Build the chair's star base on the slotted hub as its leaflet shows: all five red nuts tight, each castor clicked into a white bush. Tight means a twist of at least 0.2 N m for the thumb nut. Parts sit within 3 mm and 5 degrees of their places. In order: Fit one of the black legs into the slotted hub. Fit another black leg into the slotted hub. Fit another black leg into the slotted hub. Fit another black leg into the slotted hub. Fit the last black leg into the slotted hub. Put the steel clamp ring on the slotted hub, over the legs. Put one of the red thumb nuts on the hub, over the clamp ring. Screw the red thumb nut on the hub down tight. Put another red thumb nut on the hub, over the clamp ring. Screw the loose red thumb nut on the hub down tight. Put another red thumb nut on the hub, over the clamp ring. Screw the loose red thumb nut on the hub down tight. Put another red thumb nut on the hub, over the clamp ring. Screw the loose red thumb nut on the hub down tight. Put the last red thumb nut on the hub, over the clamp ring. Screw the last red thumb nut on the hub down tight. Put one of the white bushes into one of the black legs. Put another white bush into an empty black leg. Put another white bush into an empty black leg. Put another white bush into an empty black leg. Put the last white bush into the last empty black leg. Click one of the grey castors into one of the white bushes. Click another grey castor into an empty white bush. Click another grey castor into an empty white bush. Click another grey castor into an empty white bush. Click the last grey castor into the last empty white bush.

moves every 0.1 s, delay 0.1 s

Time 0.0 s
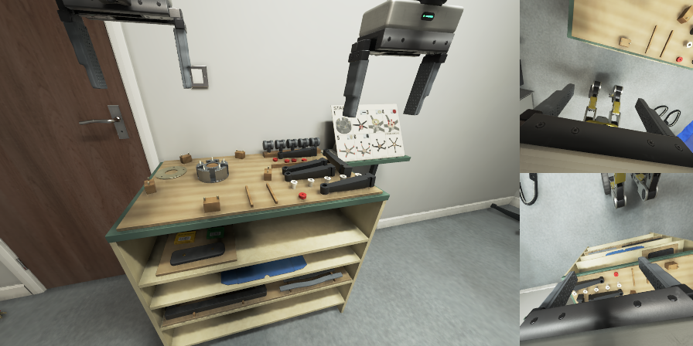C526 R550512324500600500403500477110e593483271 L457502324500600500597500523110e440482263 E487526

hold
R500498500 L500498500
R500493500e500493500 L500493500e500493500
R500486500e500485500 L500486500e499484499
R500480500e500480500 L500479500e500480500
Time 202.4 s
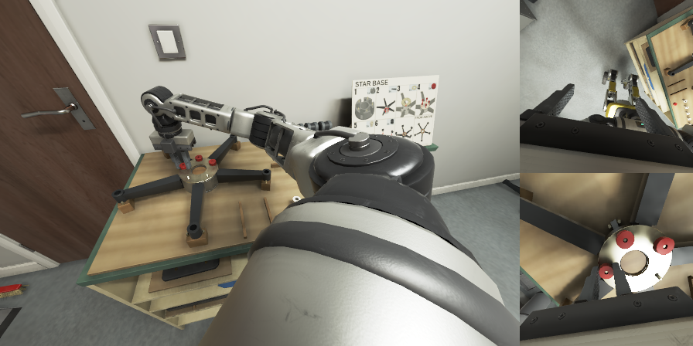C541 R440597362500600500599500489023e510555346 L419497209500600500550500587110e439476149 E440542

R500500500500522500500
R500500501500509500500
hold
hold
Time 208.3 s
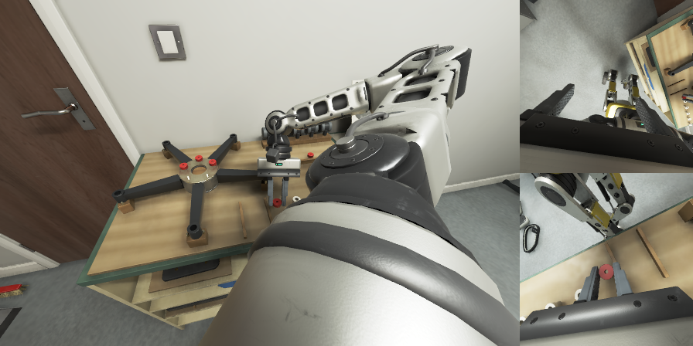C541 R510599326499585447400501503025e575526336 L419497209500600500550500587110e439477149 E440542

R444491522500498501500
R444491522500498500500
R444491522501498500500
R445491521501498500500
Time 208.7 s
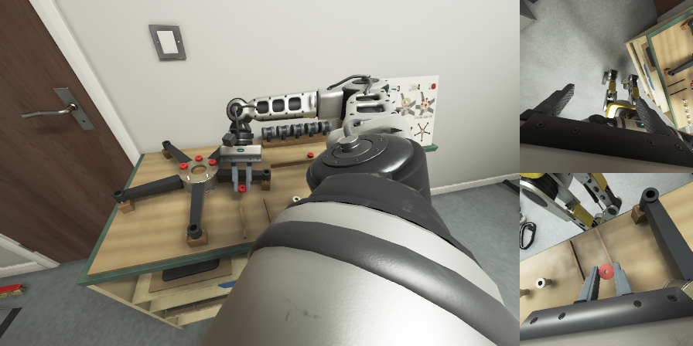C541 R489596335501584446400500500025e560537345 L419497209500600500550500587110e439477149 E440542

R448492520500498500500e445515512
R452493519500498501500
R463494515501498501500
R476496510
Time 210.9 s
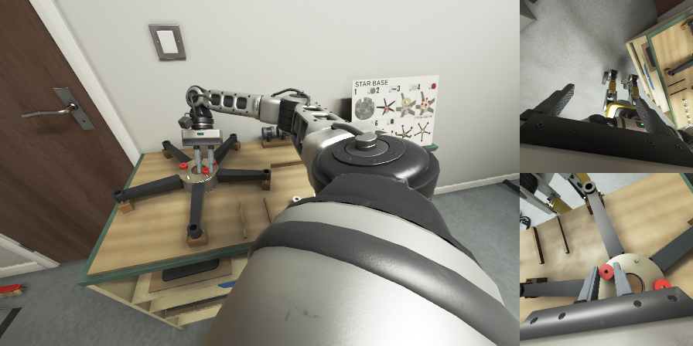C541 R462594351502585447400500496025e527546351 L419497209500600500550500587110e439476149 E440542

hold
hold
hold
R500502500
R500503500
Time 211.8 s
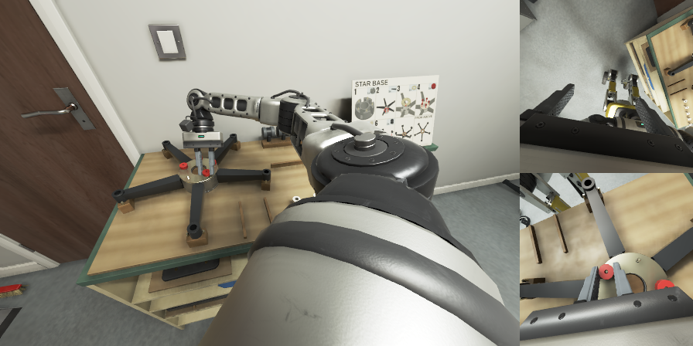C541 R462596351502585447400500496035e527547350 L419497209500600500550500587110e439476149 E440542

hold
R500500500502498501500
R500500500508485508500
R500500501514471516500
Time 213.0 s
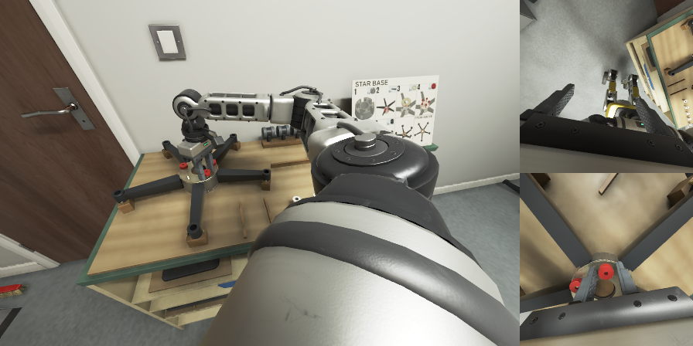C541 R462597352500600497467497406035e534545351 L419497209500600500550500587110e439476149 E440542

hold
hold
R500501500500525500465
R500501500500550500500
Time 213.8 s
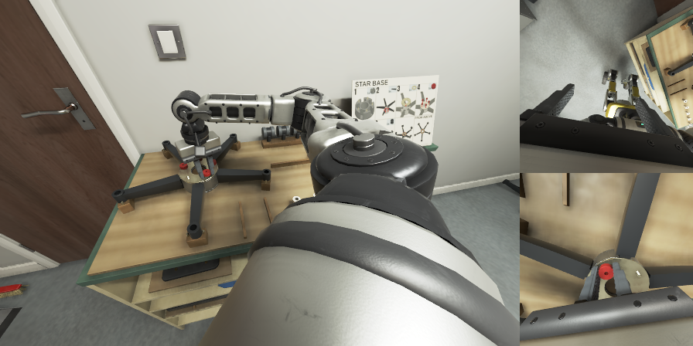C541 R462597352500600501407500463023e534545351 L419497209500600500550500587110e439476149 E440542

R500501499500559500500
R500501499500559500500
R500501499499559500500
R500501499499560500500
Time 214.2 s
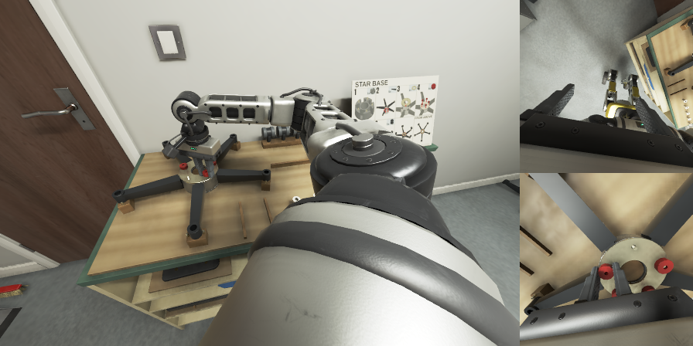C541 R462597352500600500413500549023e534546351 L419497209500600500550500587110e439477149 E440542

R500501499500560500500e501500500
R500500499500559500500
R500500500500559500500
R500501500500559500500
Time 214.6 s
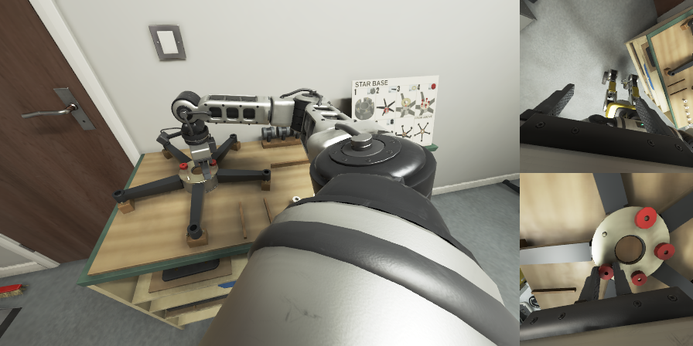C541 R462597352500600500474500596023e534546351 L419497209500600500550500587110e439477149 E440542

R500501500500559500500
R500501500500559500500
R500500500500559500500e501500500
R500500500500559500500
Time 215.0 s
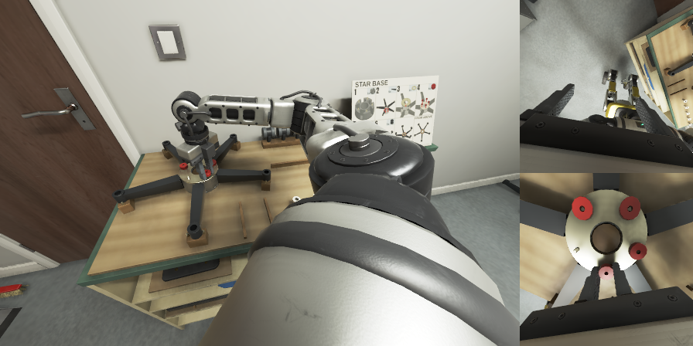C541 R462597352500600500558500581023e534547350 L419497209500600500550500587110e439477149 E440542

R500500500500560500500
R500500500500560500500
R500501500500559500500
R500501500500559500500e500500500
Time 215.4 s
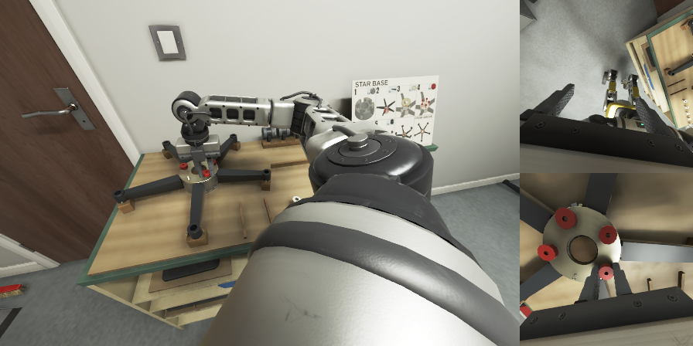C541 R462597352500600500600500493023e534548350 L419497209500600500550500587110e439477149 E440542

R500500500500559500500
R500500500500555500500
R500500500500535500500
R500500500500508500512
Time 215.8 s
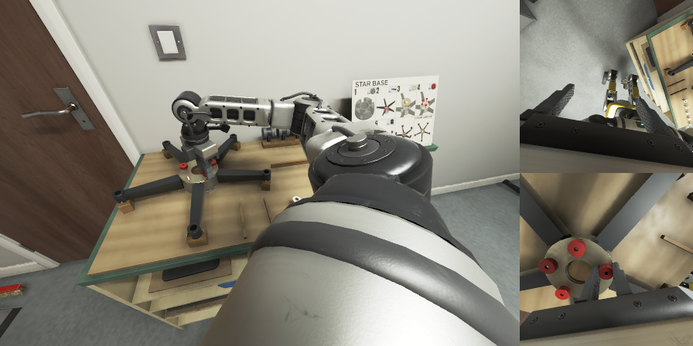C541 R462597352500600500563500422023e534548350 L419497209500600500550500587110e439477149 E440542

R500500500500477500500
R500501500500453500500
R500500500500443500500
R500500500500441500500
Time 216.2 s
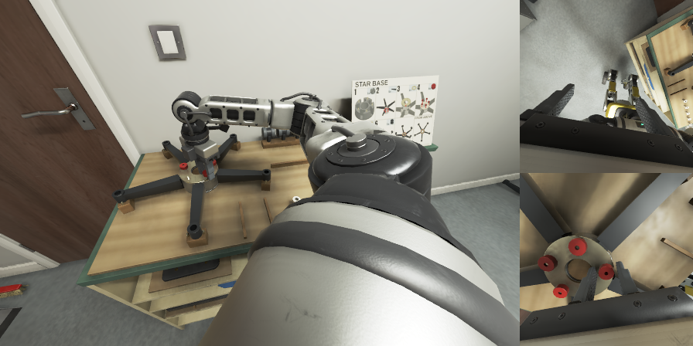C541 R462598352500600500584500446035e534548350 L419497209500600500550500587110e439477149 E440542

R500500500500441500500
R500500500500441500500
R500500500500441500500e501495501
R500500500500441500500
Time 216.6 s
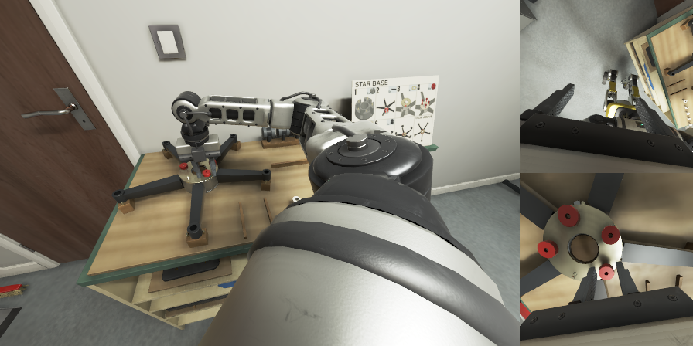C541 R462598352500600500595500532035e534548350 L419497209500600500550500587110e439477149 E440542

R500500500500441501500
R500500500500441501500
R500500500500441500500
R500500500500441500500
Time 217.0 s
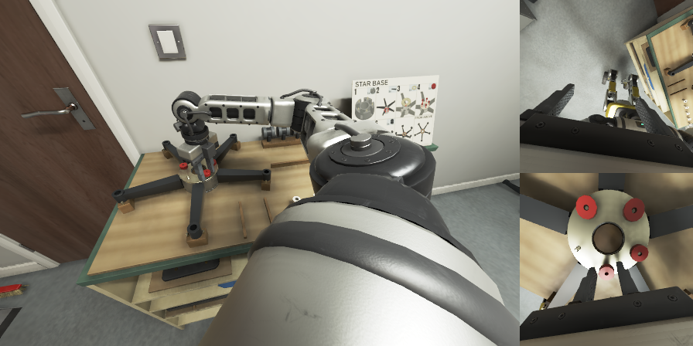C541 R462597352500600500534500594035e534546350 L419497209500600500550500587110e439476149 E440542

R500500500500441500500
R500500500500441500500
R500500500500441500500
R500500500500441500500
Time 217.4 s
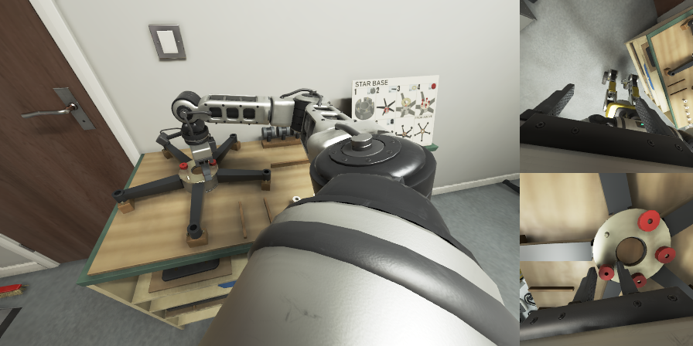C541 R462597352500600500448500586035e534546351 L419497209500600500550500587110e439476149 E440542

R500500500500441500500
R500500500500441500500e500494501
R500500500500441500500
R500499500500441500500
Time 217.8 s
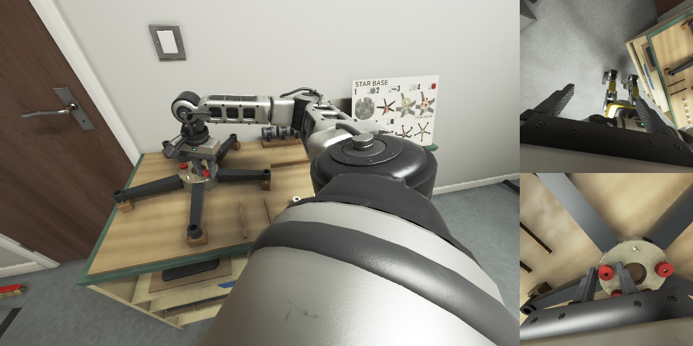C541 R462597352500600500400500502035e534544351 L419497209500600500550500587110e439477149 E440542

R500500500500441500500
R500500500500441500500
R500500500500441500500
R500500500500445500500
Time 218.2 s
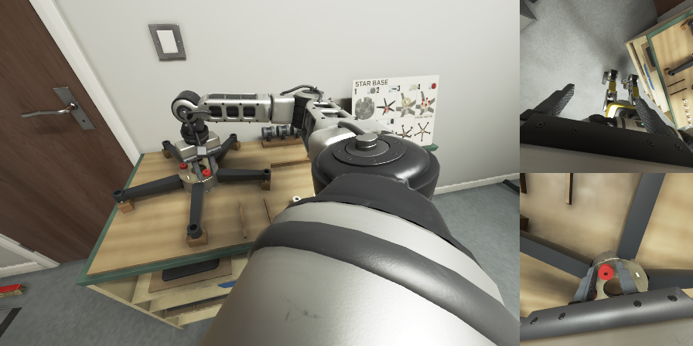C541 R462597352500600500428500431035e534544351 L419497209500600500550500587110e439476149 E440542

R500500500500466500500
R500500500500488500500
hold
hold
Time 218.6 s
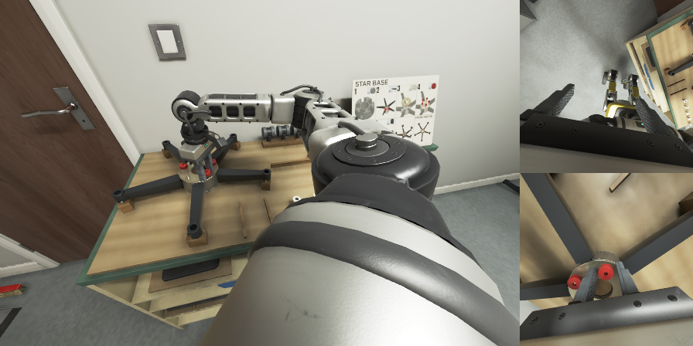C541 R462597352500600500473500404035e534544351 L419497209500600500550500587110e439476149 E440542

R500500500500525500465
R501500500500550500500
R500500500500559500500
R500501500500559500500
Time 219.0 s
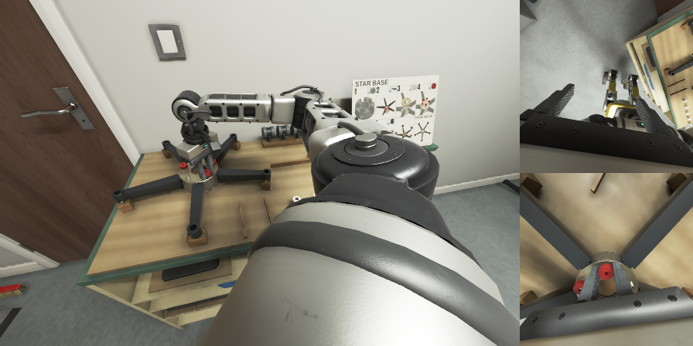C541 R462597352500600500440500420025e534544351 L419497209500600500550500587110e439476149 E440542

R500501500500559500500
R500501500500559500500
R500500500500559500500e500499500
R500500500500559500500
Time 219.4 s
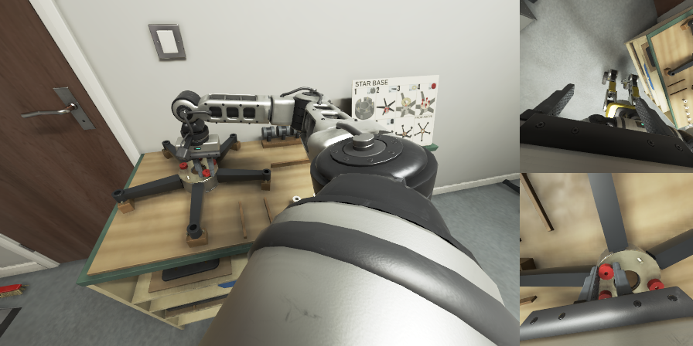C541 R462597352500600500400500508025e534545351 L419497209500600500550500587110e439476149 E440542

R500500500500559500500
R500500500500559500500
R500501500500560500500
R500501500500560500500
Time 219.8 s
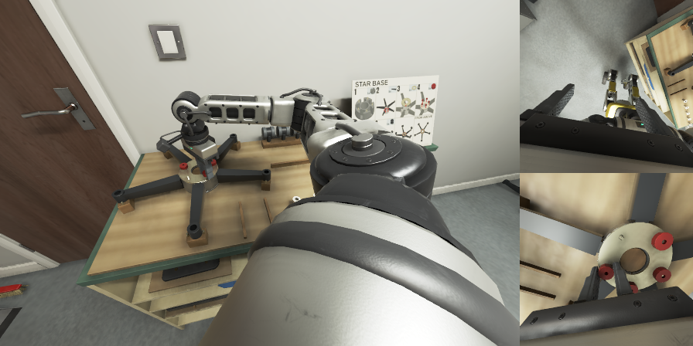C541 R462597352500600500435500576025e534546351 L419497209500600500550500587110e439477149 E440542

R500500500500559500500
R500500500500559500500e501499500
R500500500500559500500
R500500500500559500500
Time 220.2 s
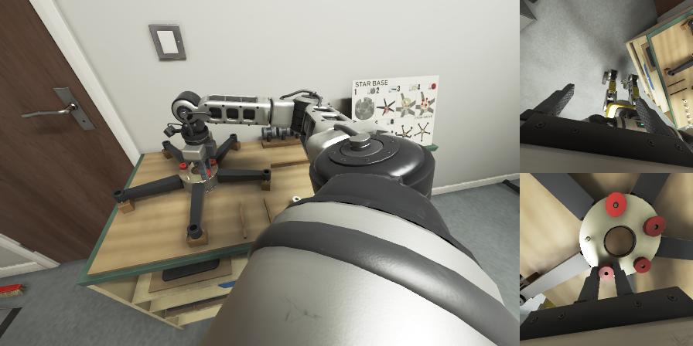C541 R462598352500600500530500596025e534546350 L419497209500600500550500587110e439476149 E440542

R500500500500559500500
R500501500500559500500
R500500500500559500500
R500500500500559500500
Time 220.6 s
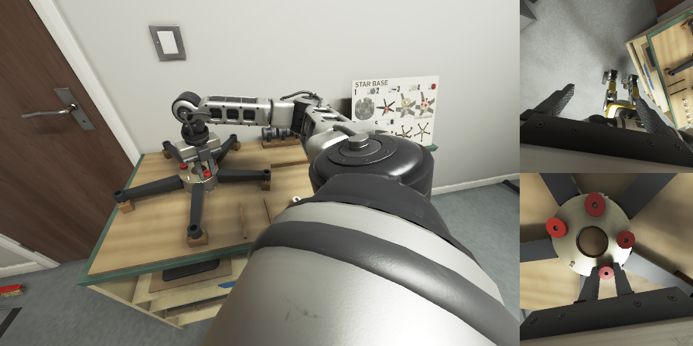C541 R462598352500600500588500547025e534547350 L419497209500600500550500587110e439477149 E440542

R500500500500559500500e500500500
R500500500500560500500
R500500500500560500500
R500500500500555500500
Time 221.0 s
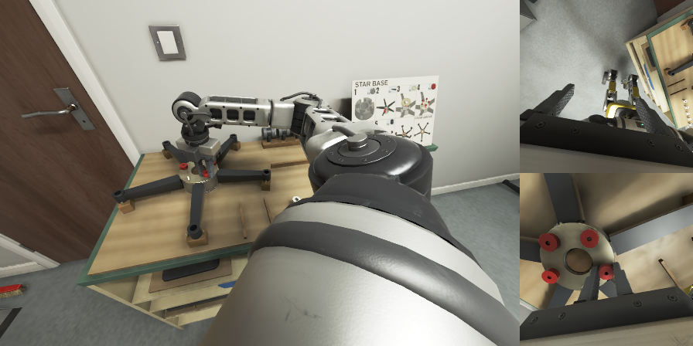C541 R462598352500600500587500450025e534548350 L419497209500600500550500587110e439477149 E440542

R500500500500534500500
R500500500500508500510
R500500500500477500500
R500500500500453500500
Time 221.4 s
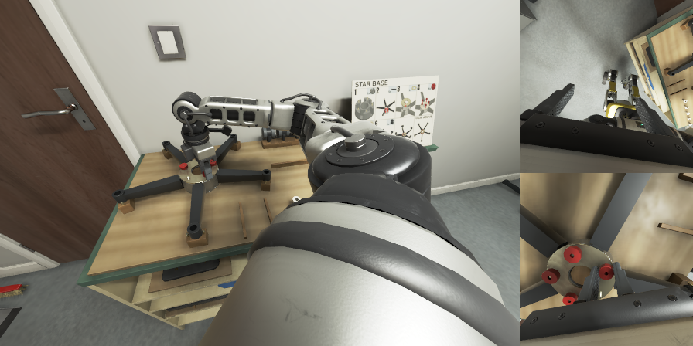C541 R462598352500600500561500421035e534549350 L419497209500600500550500587110e439477149 E440542

R500500500500443500500
R500500500500441500500e501496501
R500500500500441500500
R500499500500441500500
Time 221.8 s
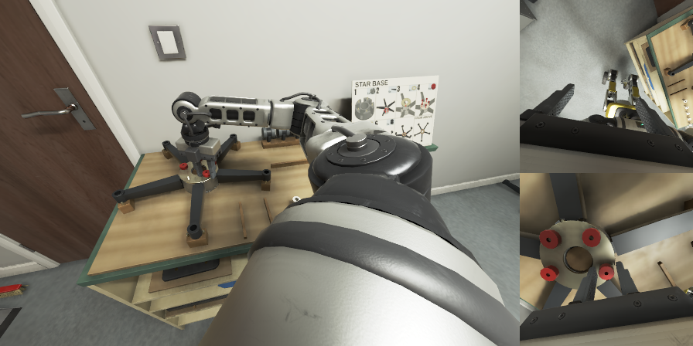C541 R462598352500600500600500498035e534547350 L419497209500600500550500587110e439477149 E440542

R500500500500441500500
R500500500500441500500
R500500500500440501500
R500500500500440501500
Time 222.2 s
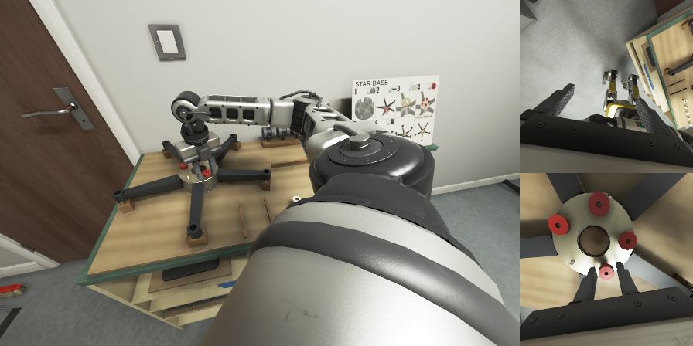C541 R462597352501600500572500569035e534547350 L419497209500600500550500587110e439476149 E440542

R500500500500441500500
R500500500500441500500e500494501
R500500500500441500500
R500499500500441500500
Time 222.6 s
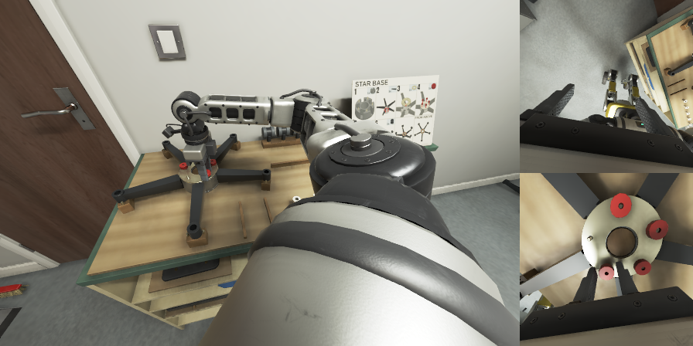C541 R462597352500600500479500598035e534545351 L419497209500600500550500587110e439477149 E440542

R500500500500441500500
R500500500500441500500
R500500500500441500500
R500500500500441500500
